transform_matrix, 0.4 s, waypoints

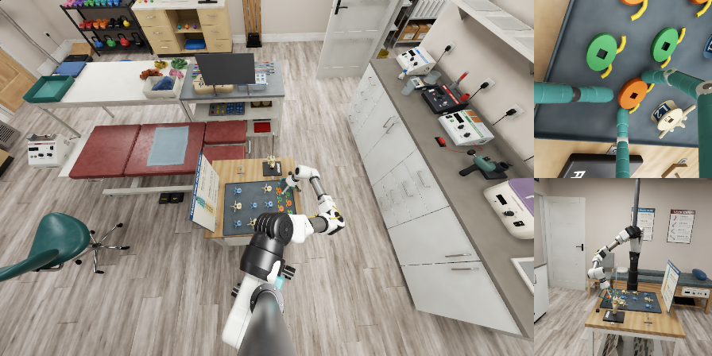R 88 -624 811, 35 15 -93, 85 36 38, 41, tips 0 -18 168, 29 16 201, -26 14 200. Base. Head -69 61. Camera -8 -72 2030, 17 -44 -88, -94 -35 0
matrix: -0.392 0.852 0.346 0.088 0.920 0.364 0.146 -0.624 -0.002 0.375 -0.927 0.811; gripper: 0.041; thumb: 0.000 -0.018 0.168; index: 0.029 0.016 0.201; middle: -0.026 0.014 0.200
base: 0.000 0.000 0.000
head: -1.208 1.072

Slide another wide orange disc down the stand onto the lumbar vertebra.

matrix: -0.393 0.852 0.345 0.093 0.920 0.365 0.146 -0.628 -0.002 0.375 -0.927 0.878; gripper: 0.026; index: 0.024 0.015 0.200; middle: -0.020 0.013 0.199
